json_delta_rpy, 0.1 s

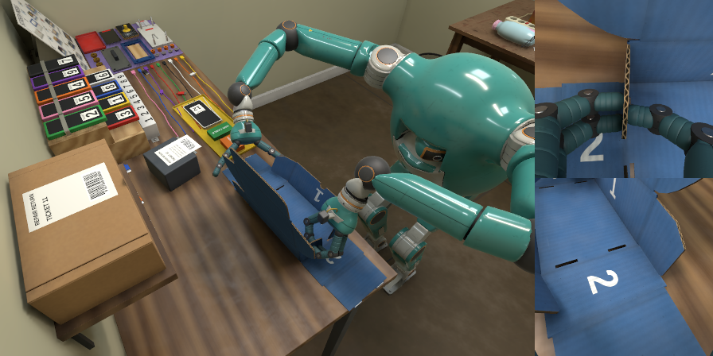R 610 -197 43, 31 75 -58, 95 -31 10, 126, tips 0 -100 127, 12 102 129, -12 101 130. L 611 92 35, 56 -1 -83, 0 -100 2, 0, tips 0 9 127, 12 -7 129, -12 -6 130. Base. Camera 905 373 739, -35 -57 -75, -84 54 -2

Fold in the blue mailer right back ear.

{"right": {"position": {"x": 7.5, "y": 6.3, "z": 2.9}, "rotation": {"roll": -2.3, "pitch": 0.0, "yaw": -1.7}}}
